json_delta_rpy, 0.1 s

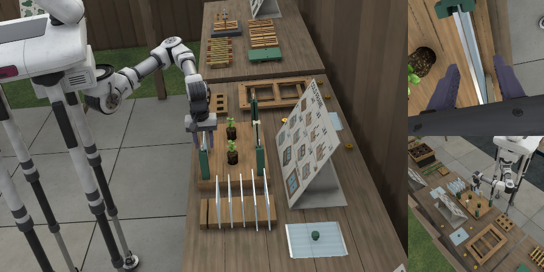R 562 -178 132, 0 0 -100, -96 26 0, 44. Base. Camera 363 -1466 1058, 13 82 -56, 97 -23 -11

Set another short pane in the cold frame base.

{"arm": {"position": {"x": 0.0, "y": 0.0, "z": 7.0}}}
